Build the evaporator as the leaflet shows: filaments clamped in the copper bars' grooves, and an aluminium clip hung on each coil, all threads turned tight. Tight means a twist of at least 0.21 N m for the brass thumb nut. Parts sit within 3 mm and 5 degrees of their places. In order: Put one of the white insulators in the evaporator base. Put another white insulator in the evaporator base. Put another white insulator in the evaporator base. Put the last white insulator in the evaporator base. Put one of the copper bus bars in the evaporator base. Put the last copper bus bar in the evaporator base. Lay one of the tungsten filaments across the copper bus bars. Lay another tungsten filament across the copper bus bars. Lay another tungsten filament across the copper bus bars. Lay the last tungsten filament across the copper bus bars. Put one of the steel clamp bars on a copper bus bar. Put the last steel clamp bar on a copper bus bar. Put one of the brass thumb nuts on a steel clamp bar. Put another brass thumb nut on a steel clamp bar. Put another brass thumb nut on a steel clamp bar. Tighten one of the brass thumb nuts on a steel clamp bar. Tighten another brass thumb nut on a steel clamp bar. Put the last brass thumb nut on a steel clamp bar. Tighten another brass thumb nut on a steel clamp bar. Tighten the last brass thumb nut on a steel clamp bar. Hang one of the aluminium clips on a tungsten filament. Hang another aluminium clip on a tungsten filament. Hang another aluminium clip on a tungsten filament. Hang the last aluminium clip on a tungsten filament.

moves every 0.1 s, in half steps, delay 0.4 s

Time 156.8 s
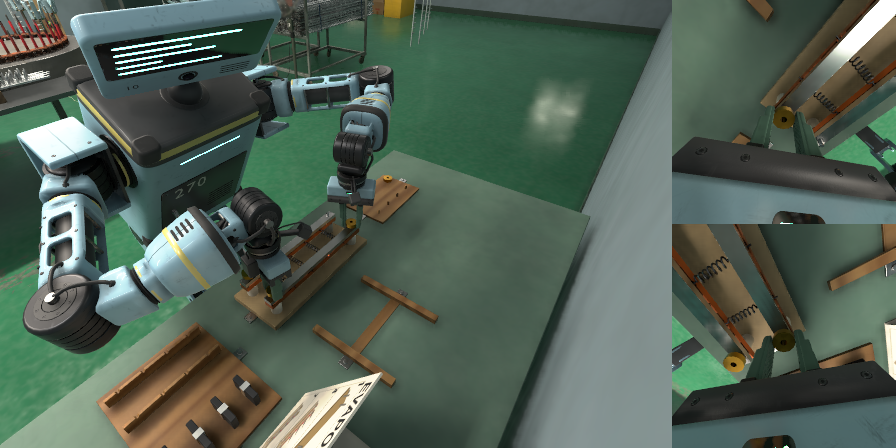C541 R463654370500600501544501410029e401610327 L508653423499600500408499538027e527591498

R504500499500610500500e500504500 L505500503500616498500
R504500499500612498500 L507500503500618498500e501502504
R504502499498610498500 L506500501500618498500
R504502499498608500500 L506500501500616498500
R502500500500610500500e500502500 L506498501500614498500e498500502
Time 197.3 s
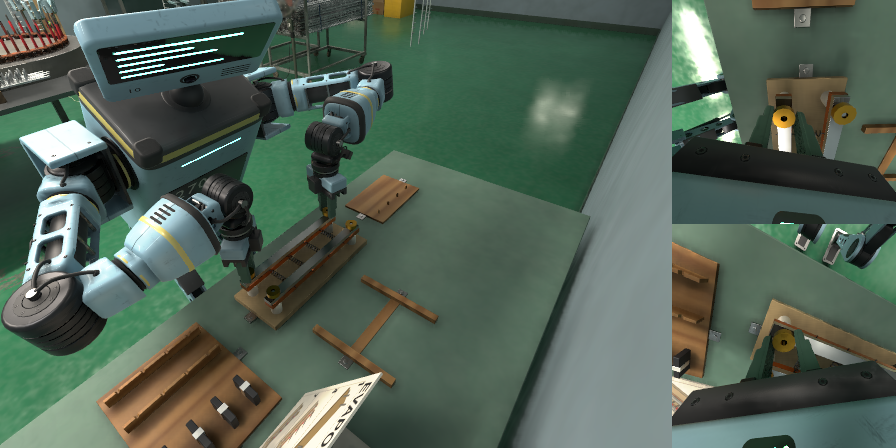C541 R448654383500600501503499600029e397609326 L492653436500600501560501420029e527589505

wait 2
R500500500500542500500 L500500500500548500500
R500500500500586500500 L500500500500596500500
R500500500500604500500 L500500500500616500500e502506498
R500500500500604500500 L500500500500616500500
R500500500500604500500 L500500500500616500500e502502498
R500500500500604500500 L500500500500616500500
R500500500500604500500e500498498 L500500500500616500500
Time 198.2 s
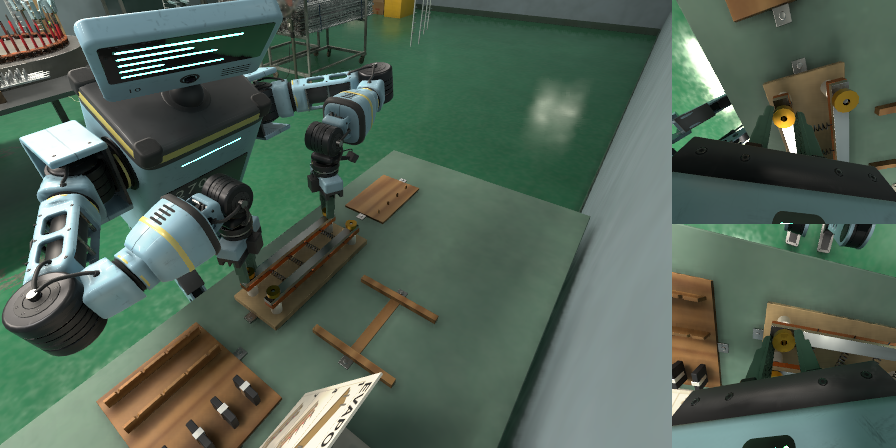C541 R448654383500600501542499591029e397609326 L492653436500600501520501402029e528591505

R500500500500606500500 L500500500500618500500e502500500
R500500500500604500500 L500500500500618500500
R500500500500604500500 L500500500500618500500
R500500502500604500500 L500500500500616500500e500502500
R500500502500604500500 L500500500500616500500
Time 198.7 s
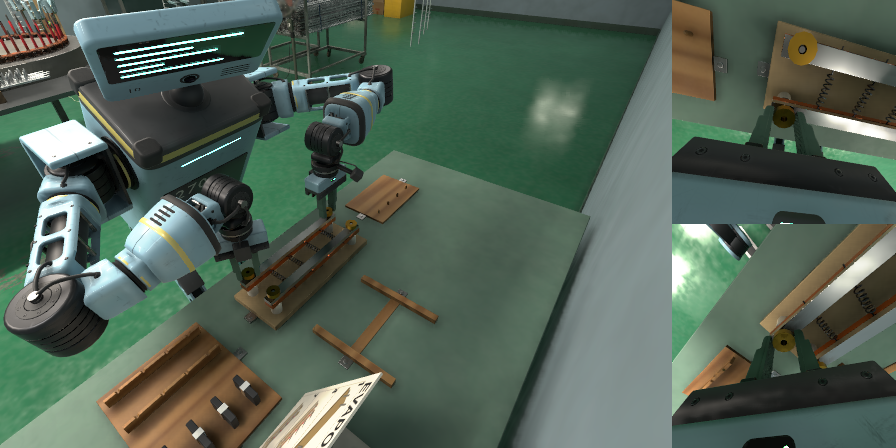C541 R448654383500600501599500517029e397610325 L492653436500600501423500436029e528592505

R500500500500604500500 L500500500500616500500
R500500500500604500500 L500500500498618500500
R500500500500604500500e502500500 L500500500500618500500e500502502
R502500500500604500500 L500500500500616500500
R502500500500604500500 L500500500500616500500
